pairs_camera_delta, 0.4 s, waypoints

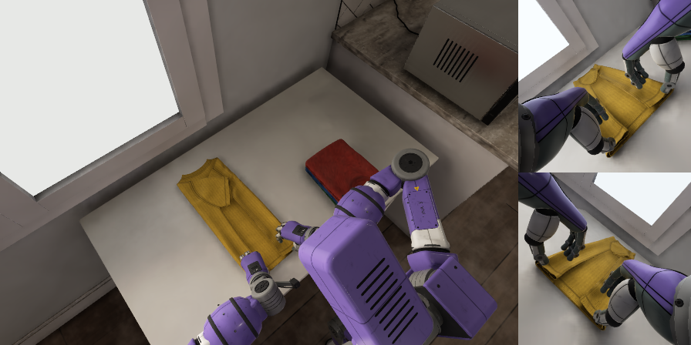R 96 235 1099, -7 49 87, -80 -55 24, 35, tips 15 22 124, 21 72 126, 4 72 125, -13 72 122. L -4 307 1058, 2 43 90, 43 81 -39, 35, tips 15 -23 124, 21 -72 125, 4 -72 125, -13 -73 121. Base. Camera 1114, -1 -50 -87

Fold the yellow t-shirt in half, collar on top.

R: position x=-1 y=+11 z=+23 rotation rx=+0.6 ry=-0.3 rz=+0.6 grip=+1 thumb thumb_x=+0 thumb_y=+0 thumb_z=-1 index index_x=+0 index_y=+0 index_z=+0 middle middle_x=+0 middle_y=+0 middle_z=+0 ring ring_x=+0 ring_y=-1 ring_z=+0 | L: position x=-1 y=+12 z=+21 grip=+1 thumb thumb_x=+0 thumb_y=+0 thumb_z=+0 index index_x=+0 index_y=+0 index_z=+0 middle middle_x=+0 middle_y=+0 middle_z=+0 ring ring_x=+0 ring_y=+0 ring_z=+0 | base forward=+0 left=+0 turn_left=+0.0
